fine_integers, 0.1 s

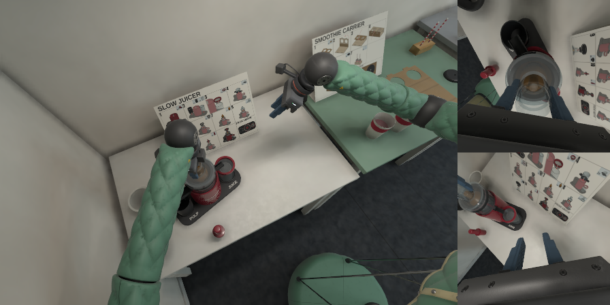R 778 -61 329, 33 38 -86, 64 -76 -10, 34. L 802 268 256, -1 -1 -100, 75 -66 0, 53. Base. Camera 454 347 972, 40 -25 -88, -61 -79 -5
77814,-6140,32944,-26482,-9198,-6507,3412,80178,26779,25586,28591,12876,-187,5296,0,0,0

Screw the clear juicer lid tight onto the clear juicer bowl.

77801,-6146,32942,-26474,-9193,-6512,3412,80059,26776,25810,28780,12445,-188,4332,1,-3,-4
